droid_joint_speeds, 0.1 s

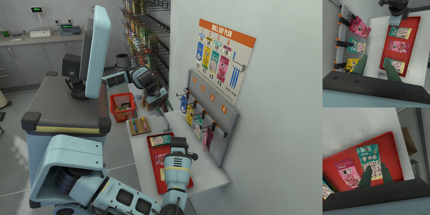R joints 75 33 -69 108 62 -97 -100, 438 -137 868, 2 2 -100, -22 -98 -2, 27. L joints 100 39 -65 127 71 -86 164, 453 78 1100, 43 -35 -83, -87 7 -49, 50. Torso joints 463. Base. Camera 207 -622 1674, 24 77 -59, 96 -29 0

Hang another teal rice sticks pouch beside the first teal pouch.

[0.01, -0.01, 0.00, -0.04, 0.03, -0.01, -0.04, 0.75, 0.00, 0.00, 0.00, -0.01, 0.00, 0.00, 0.00, 0.55, 0.000, 0.000, 0.000, 0.00]
